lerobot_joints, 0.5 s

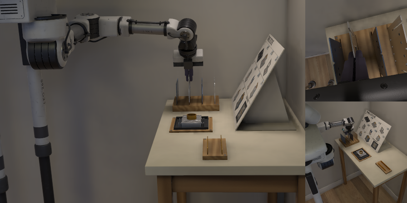R joints -96 97 94 96 -67 -89 82, 587 504 116, -6 48 -87, 99 12 0, 2. Torso joints 615. Base. Camera 893 -1410 495, -23 95 -24, 97 22 -5
{"j1.pos": -95.6, "j2.pos": 96.6, "j3.pos": 93.8, "j4.pos": 95.8, "j5.pos": -67.3, "j6.pos": -89.3, "j7.pos": 82.1, "grip.pos": 2, "t1.pos": 615.4, "forward.pos": 0.0, "left.pos": 0.0, "turn_left.pos": 0.0}

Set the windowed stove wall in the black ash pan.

{"j1.pos": -95.6, "j2.pos": 101.3, "j3.pos": 87.2, "j4.pos": 106.1, "j5.pos": -73.7, "j6.pos": -98.0, "j7.pos": 74.4, "grip.pos": 0, "t1.pos": 618.4, "forward.pos": 0.0, "left.pos": -0.3, "turn_left.pos": 0.0}
